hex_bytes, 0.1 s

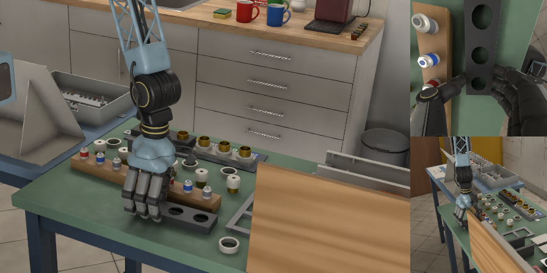R -80 714 1143, 0 100 -1, -38 0 -92, 53, tips 0 -38 176, 30 38 178, 0 38 178, -30 38 178. Camera 742, 2 43 90, 100 -5 0

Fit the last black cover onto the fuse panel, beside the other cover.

8067E07438007FF7B8C0F8008008008007F27FE8007F27FE8007F27FD
